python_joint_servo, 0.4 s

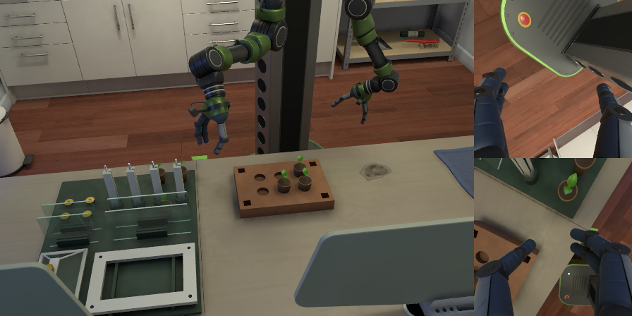R joints 66 -2 105 35 -79 102, 306 -602 872, 3 -25 -97, -99 -13 0, 50, tips 0 -34 145, 12 33 147, -12 33 147. L joints 34 -10 45 0 -95 0, 78 217 561, -28 -20 -94, -77 -53 34, 126, tips 0 75 145, 12 -74 147, -12 -74 147. Torso joints 682. Base. Camera 1222 -1052 1640, -67 39 -63, 53 85 -3
right.servo_j([1.154, -0.040, 1.839, 0.609, -1.374, 1.776])
right.gripper.move(0.050)
right.move_thumb(0.000, -0.034, 0.145)
right.move_index(0.012, 0.033, 0.147)
right.move_middle(-0.012, 0.033, 0.147)
left.servo_j([0.597, -0.174, 0.788, 0.007, -1.660, 0.002])
left.gripper.move(0.126)
left.move_thumb(0.000, 0.075, 0.145)
left.move_index(0.012, -0.074, 0.147)
left.move_middle(-0.012, -0.074, 0.147)
torso.move(0.682)
base.move(0.000, 0.000, 0.000)

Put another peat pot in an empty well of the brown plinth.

right.servo_j([1.233, 0.097, 1.655, 0.493, -1.197, 1.983])
